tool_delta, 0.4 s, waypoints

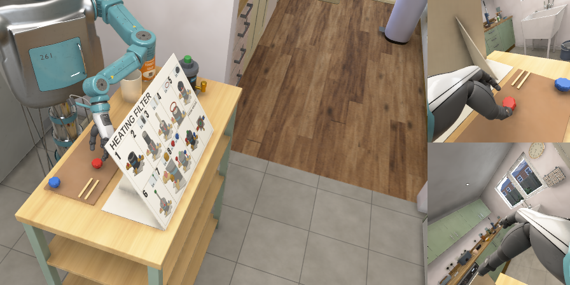R -671 600 938, 99 6 -11, -10 -14 -98, 96, tips 15 -12 123, 21 106 124, 4 106 125. L -307 1053 985, -27 93 -26, -72 -1 70, 31, tips 15 -15 125, 15 -78 125, 6 -44 74. Base. Camera 1126, 6 70 71, 100 -8 0

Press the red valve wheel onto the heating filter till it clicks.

R500500500 L499499508500500500499t500500500m500500500
